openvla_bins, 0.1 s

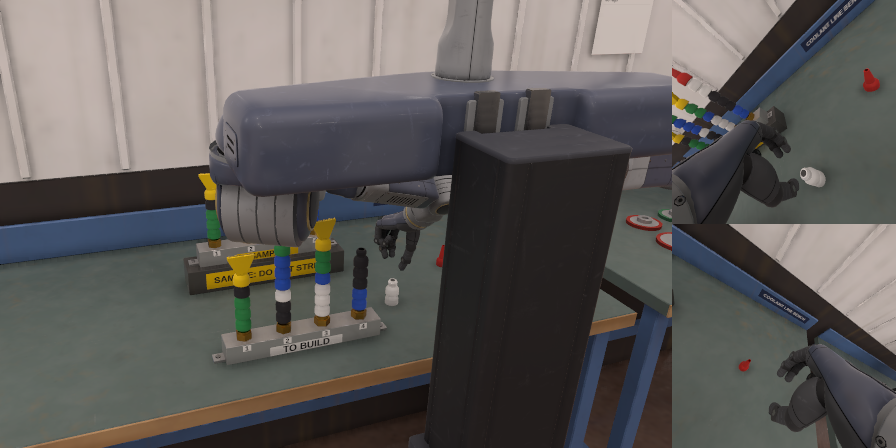R 338 -44 1384, -2 92 40, -7 -40 91, 38, tips 15 20 124, 24 73 125, 6 73 125, -10 40 66, -22 39 59. L 132 75 1319, -15 89 42, 46 44 -77, 39, tips 15 -20 124, 24 -73 125, 6 -74 125, -10 -41 66, -21 -39 60. Base. Camera 1555, 2 -92 -40

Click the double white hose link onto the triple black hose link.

128 128 128 128 128 128 102 128 128 128 128 128 128 128 128 128 128 128 128 128 128 128 128 131 129 128 128 129 104 128 128 128 128 128 128 128 128 128 128 128 128 128 128 128 128 128 128
